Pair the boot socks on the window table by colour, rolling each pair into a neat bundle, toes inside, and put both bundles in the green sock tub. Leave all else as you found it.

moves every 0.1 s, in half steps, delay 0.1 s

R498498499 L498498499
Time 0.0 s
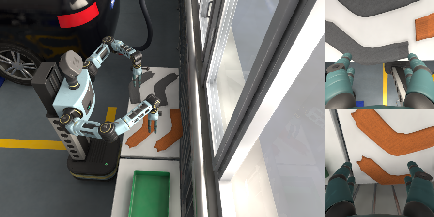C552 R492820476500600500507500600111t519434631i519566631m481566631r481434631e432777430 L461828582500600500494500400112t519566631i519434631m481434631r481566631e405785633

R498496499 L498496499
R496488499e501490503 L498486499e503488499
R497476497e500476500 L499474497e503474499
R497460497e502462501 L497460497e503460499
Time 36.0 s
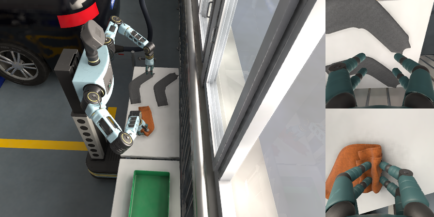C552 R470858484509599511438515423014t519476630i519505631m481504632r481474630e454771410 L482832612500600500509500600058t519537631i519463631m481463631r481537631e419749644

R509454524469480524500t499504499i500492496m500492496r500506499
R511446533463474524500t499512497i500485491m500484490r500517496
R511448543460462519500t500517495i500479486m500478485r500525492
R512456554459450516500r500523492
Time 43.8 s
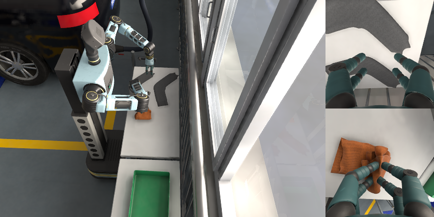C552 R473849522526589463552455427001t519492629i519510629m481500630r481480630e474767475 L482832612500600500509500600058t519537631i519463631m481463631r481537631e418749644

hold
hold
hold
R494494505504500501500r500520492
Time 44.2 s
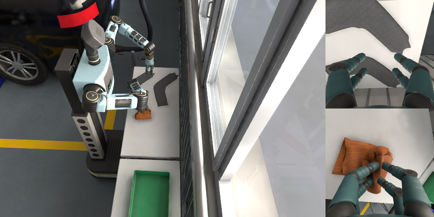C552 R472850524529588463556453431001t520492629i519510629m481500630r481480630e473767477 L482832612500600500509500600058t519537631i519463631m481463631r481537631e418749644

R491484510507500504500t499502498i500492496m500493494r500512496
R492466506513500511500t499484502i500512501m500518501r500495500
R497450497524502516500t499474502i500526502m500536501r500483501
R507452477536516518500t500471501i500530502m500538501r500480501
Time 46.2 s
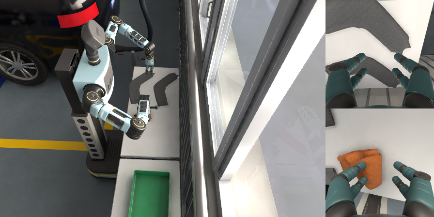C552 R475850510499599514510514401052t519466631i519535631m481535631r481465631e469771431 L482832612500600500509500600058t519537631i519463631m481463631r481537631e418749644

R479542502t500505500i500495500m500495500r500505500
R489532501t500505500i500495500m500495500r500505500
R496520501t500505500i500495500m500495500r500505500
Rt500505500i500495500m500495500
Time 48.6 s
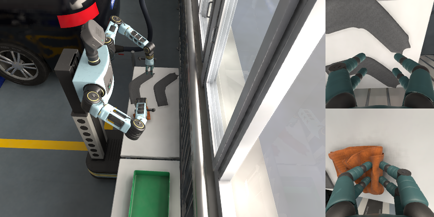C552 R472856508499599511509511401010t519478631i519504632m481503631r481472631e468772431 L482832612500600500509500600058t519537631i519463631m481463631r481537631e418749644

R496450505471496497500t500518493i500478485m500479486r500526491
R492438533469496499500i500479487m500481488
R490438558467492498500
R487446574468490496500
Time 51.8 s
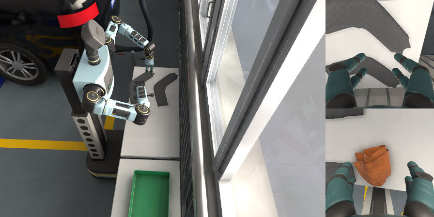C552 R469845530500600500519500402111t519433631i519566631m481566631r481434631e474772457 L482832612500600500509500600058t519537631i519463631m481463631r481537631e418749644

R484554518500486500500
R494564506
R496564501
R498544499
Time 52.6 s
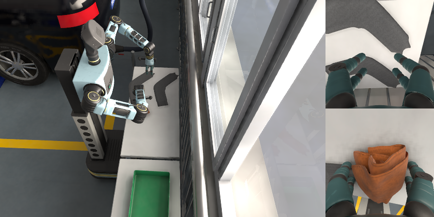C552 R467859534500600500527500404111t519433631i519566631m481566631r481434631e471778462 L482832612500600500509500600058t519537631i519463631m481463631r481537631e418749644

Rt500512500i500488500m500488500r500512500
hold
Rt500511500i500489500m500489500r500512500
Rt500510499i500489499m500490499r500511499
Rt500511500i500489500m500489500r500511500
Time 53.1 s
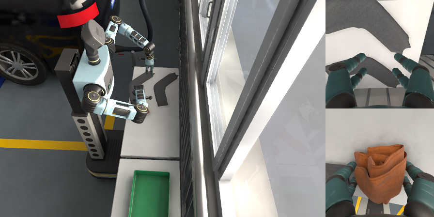C552 R467859534500600500527500404093t519445631i519555631m481555632r481445631e471778462 L482832612500600500509500600058t519537631i519463631m481463631r481537631e418749644

Rt500504500i500499500m500498500r500501500
Rt500507500i500488500m500488500r500512500
Rt500513500i500478499m500478499r500522499
Rt500518499i500471497m500471497r500529497
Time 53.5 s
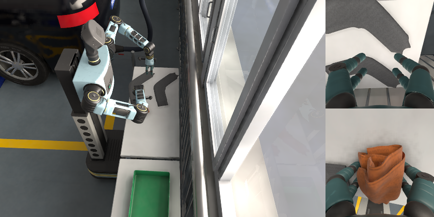C552 R467859533500600500527500404072t519456631i519544631m481544632r481456631e471778462 L482832612500600500509500600058t519537631i519463631m481463631r481537631e418749644

Rt500517498i500476496m500476496r500524496
Rt500514498r500516497
Rt500510499i500493499m500493499
Ri500498501m500498501r500503501
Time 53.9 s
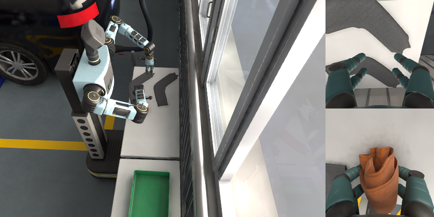C552 R467859534500600500527500404026t519476630i519518628m481519629r481481629e471778462 L482832612500600500509500600058t519537631i519463631m481463631r481537631e418749644

Ri500500501r500501501
Rt500501501i500501501m500500501r500500501
Ri500501501
R499486483500504500500t500500501i500502501m500501501r500499501
R502460454500510500500
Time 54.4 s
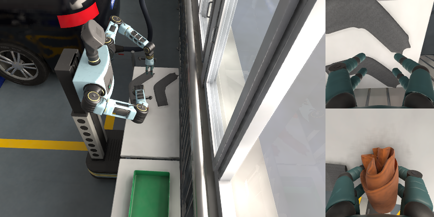C552 R467859533500600500526500404024t519479631i519519630m481521631r481480630e472777461 L482832612500600500509500600058t519537631i519463631m481463631r481537631e418749644

R503438425499520497500
R506424403499526497500
R505428390496530499500
R508438383496532499500
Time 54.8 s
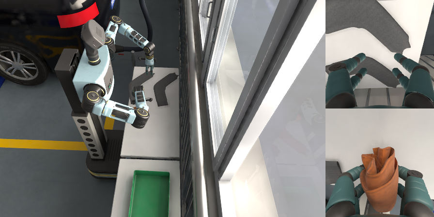C552 R468847518502600500513500401026t519478631i519520630m481522631r481479631e474770445 L482832612500600500509500600058t519537631i519463631m481463631r481537631e418749644

R508452375496536499500
R509458366494538498500
R508462356494540498500
R508464349494542498500
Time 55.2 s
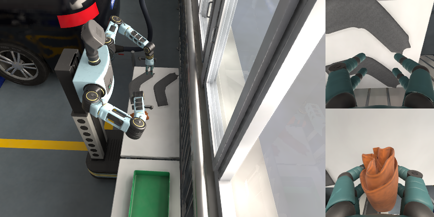C552 R471839495503600498490498401026t519479631i519520630m481522631r481479631e467763422 L482832612500600500509500600058t519537631i519463631m481463631r481537631e418749644

R510468344495544496500
R509470339495546496500
R510472337495546496500
R510476337495546496500
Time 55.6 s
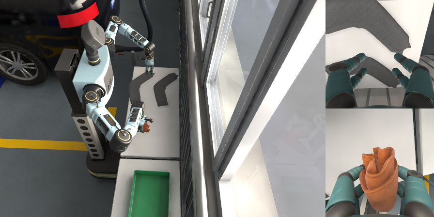C552 R473834470504600495467497406025t519479631i519520630m481522631r481479631e454758405 L482832612500600500509500600058t519537631i519463631m481463631r481537631e418749644

R509480339495546494500
R508484341495544494500
R509488346497542495500
R509492352497540495500
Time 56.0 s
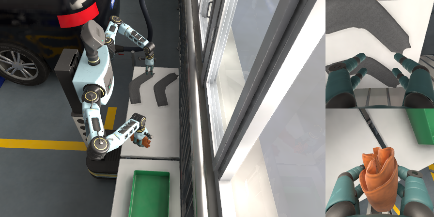C552 R476830442506600493442497418025t519479631i519520630m481522631r481479631e429752391 L482832612500600500509500600058t519537631i519463631m481463631r481537631e418749644

R510496356497540495500
R507500358495540494500
R507502358496540492500
R508504356496540492500e453496504
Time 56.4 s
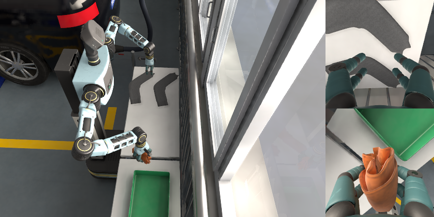C552 R478830417507599490424499435025t519479631i519520630m481522631r481479631e412748389 L482832612500600500509500600058t519537631i519463631m481463631r481537631e418749644

R509506354498542493500e467500504
R509506354498542493500e482504505
R508506356499542491500
R509508358497540491500
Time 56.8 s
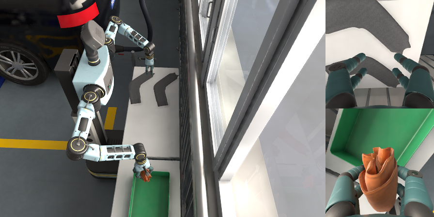C552 R481831388508599488409503460025t519479631i519520630m481522631r481479631e405748389 L482831612500600500509500600058t519537631i519463631m481463631r481537631e418749644

R508508362497538491500
R509508366496536492500
R508508375498534493500
R508506383498532493500
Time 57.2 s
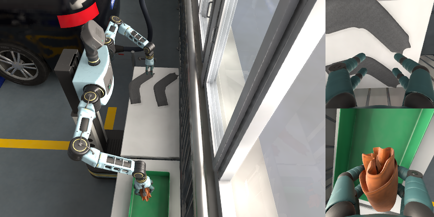C552 R483833366509599486402506479025t519479631i519520630m481522631r481479631e408748389 L482832612500600500509500600058t519537631i519463631m481463631r481537631e418749644

R507506393498530493500
R505506405496528492500
R507504418496524492500
R504504434497518495500
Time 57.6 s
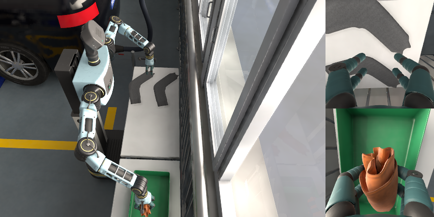C552 R485834347511598484401510497025t519479631i519520630m481522631r481479631e415749389 L482832612500600500509500600058t519537631i519463631m481463631r481537631e418749644

R504502453497512495500
R502500475
R501498492498504499500
hold
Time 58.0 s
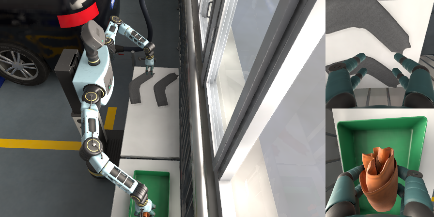C552 R485835339512598483401513504025t519479631i519520630m481522631r481479631e421751389 L482832612500600500509500600058t519537631i519463631m481463631r481537631e418749644

hold
hold
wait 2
R498498506
hold
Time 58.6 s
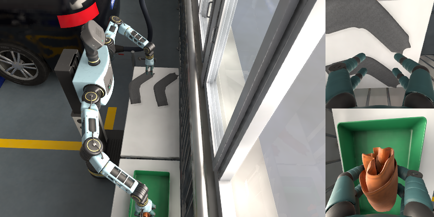C552 R486835340511598483401512505025t519479631i519520630m481522631r481479631e421751389 L482832612500600500509500600058t519537631i519463631m481463631r481537631e418749644

hold
hold
hold
R497530501
R497562501
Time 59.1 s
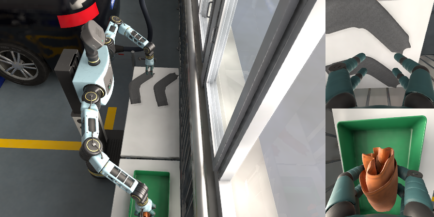C552 R486835340511598483401512505025t519479631i519520630m481522631r481479631e422751390 L482832612500600500509500600058t519537631i519463631m481463631r481537631e418749644

R499586502
R500588500
R498582499
R497568501
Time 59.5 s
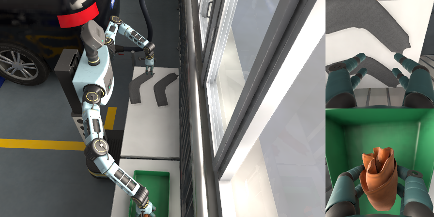C552 R486850340511598483401512505025t519479631i519520630m481522631r481479631e430758392 L482832612500600500509500600058t519537631i519463631m481463631r481537631e418749644

R497544501
hold
hold
hold
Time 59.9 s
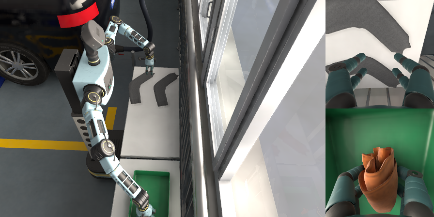C552 R485857340511598483401512505025t519479631i519520630m481521631r481479631e433762394 L482832612500600500509500600058t519537631i519463631m481463631r481537631e418749644

hold
Rt500498501i500502501m500503501r500498501
R500498500t500486502i500515502m500515502r500485502
R500496500t500471501i500530502m500530502r500470501
R500492500t500468499i500533500m500535500r500467499
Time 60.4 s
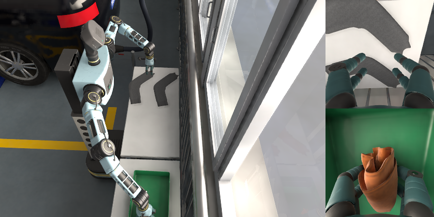C552 R486857340511598483401512505041t519470633i519528632m481524631r481472633e433761394 L482832612500600500509500600058t519537631i519463631m481463631r481537631e418749644

R497486501m500535498
R497476501i500513498m500529495e490476491
R498450499m500512497
R497426501m500501500
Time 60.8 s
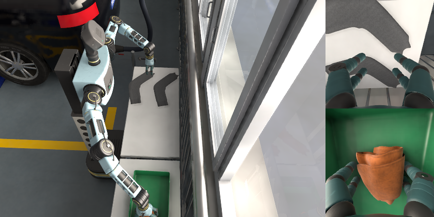C552 R486855340511598483401512505095t519444631i519555632m481559631r481445632e432760393 L482832612500600500509500600058t519537631i519463631m481463631r481537631e418749644

R497404501m500495502
R497394501
R497400501m500497501
R497416501
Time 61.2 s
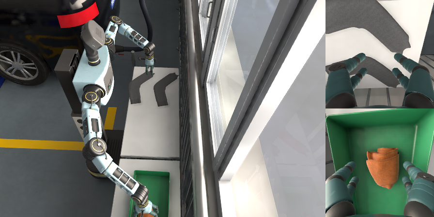C552 R486837340512598482401513505098t519443631i519557631m481559631r481443631e421751389 L482832612500600500509500600058t519537631i519463631m481463631r481537631e418749644

R497446501
hold
hold
hold
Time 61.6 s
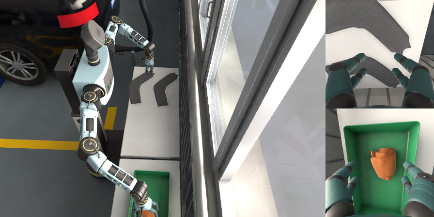C552 R485829340511598482401512505098t519443631i519557631m481558631r481443631e418749389 L482832612500600500509500600058t519537631i519463631m481463631r481537631e418749644

hold
L497500501 B500501500
B500509500
B500524501
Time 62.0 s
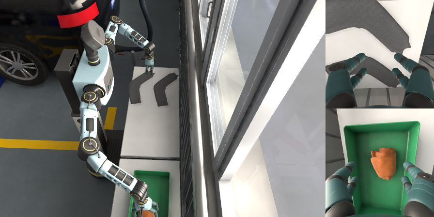C552 R486829341511598483401512505098t519443631i519557631m481558631r481443631e419749390 L482831613500600500509500600058t519537631i519463631m481463631r481537631e418749645

B500540502
B499549502
B499551502
B499546502
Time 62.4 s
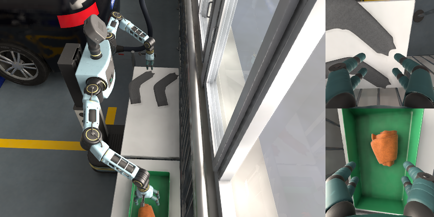C552 R487828359511598482401512504098t519443631i519557631m481558631r481443631e419749404 L482832630500600500508500600058t519537631i519463631m481463631r481537631e418749659

B500534501
B500516500
hold
hold
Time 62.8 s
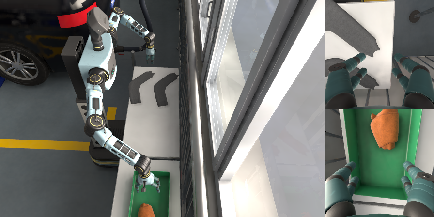C552 R488828371511598482401512504098t519443631i519557631m481558631r481443631e421749419 L483832643500600500508500600058t519537631i519463631m481463631r481537631e418749673

hold
hold
R499492508
hold
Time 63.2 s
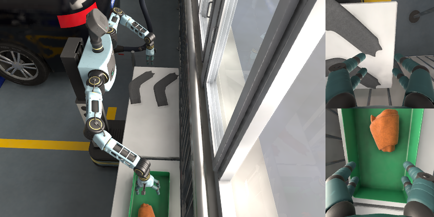C552 R487828370511598483401512504098t519443631i519557631m481558631r481443631e420749418 L482832642500600500508500600058t519537631i519463631m481463631r481537631e418749673

hold
hold
R492500539499490502500t500509500i500491500m500491500r500510500 L499502497500504500500t500498500i500503500m500503500r500497500
R485498581501478504500t500512500i500489500m500488500r500512500 L497508497500508500500t500494499i500509499m500509499r500491499
